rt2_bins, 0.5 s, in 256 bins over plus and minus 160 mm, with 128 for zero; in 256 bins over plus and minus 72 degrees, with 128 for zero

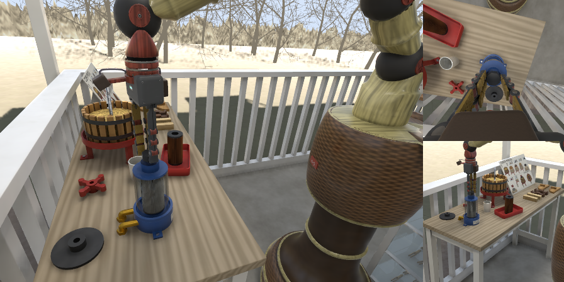R 747 272 222, -1 0 -100, -57 82 1, 37. Camera 609 735 492, -1 -89 -45, -100 -2 6

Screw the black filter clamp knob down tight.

0 128 128 128 129 128 189 165
